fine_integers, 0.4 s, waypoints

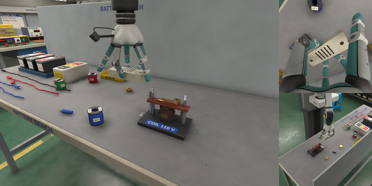R 499 -261 967, 0 -1 -100, 100 8 0, 48, tips 0 -33 146, 99 -32 141, 18 26 146, -18 26 146, -91 -29 144. Base. Camera 95 -588 1128, 74 52 -42, 57 -82 -1
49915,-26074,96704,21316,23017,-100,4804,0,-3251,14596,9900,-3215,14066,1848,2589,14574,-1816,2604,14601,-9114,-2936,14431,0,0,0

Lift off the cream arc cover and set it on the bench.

49974,-19643,89737,21329,23042,-46,3305,0,-1659,13904,9918,-3229,14059,1327,1308,14073,-1220,1327,14093,-8955,-2902,14522,38,50,-1
